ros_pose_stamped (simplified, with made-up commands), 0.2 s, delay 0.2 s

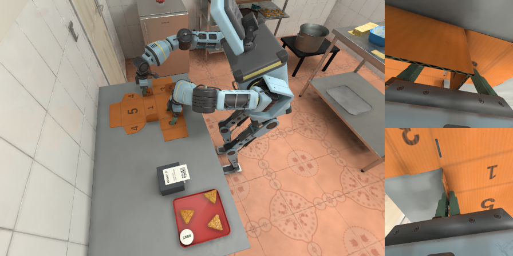R 681 -119 48, 11 0 -99, -15 99 -1, 5. L 523 88 17, 38 6 -92, -16 99 0, 107. Base. Camera 476 850 911, -7 -59 -81, -99 12 -1
right_pose: {position: {x: 0.6812, y: -0.1190, z: 0.0484}, orientation: {x: -0.073, y: 0.996, z: -0.001, w: 0.053}}
right_gripper: {position: 0.0047}
left_pose: {position: {x: 0.5231, y: 0.0879, z: 0.0175}, orientation: {x: -0.079, y: 0.977, z: 0.015, w: 0.195}}
left_gripper: {position: 0.1065}
base: {forward: 0.0000, left: 0.0000, turn_left: 0.000}

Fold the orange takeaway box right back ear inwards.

right_pose: {position: {x: 0.6741, y: -0.1200, z: 0.0534}, orientation: {x: -0.074, y: 0.995, z: 0.004, w: 0.066}}
right_gripper: {position: 0.0014}
left_pose: {position: {x: 0.5250, y: 0.0886, z: 0.0026}, orientation: {x: -0.077, y: 0.978, z: 0.015, w: 0.194}}
